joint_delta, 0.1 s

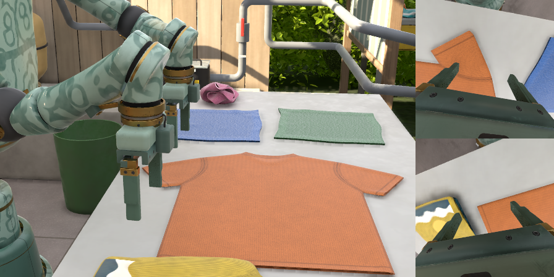R joints 32 -14 14 96 84 165 88, 475 -242 900, 0 0 -100, 0 100 0, 110. L joints 53 32 -67 99 93 -115 97, 438 148 870, 0 0 -100, 0 100 0, 110. Torso joints 375. Base. Camera 712 -1007 1269, -17 93 -33, 98 18 0

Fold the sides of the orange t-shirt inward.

R498502498499504499504500 L498500500499497501494500 B500500500
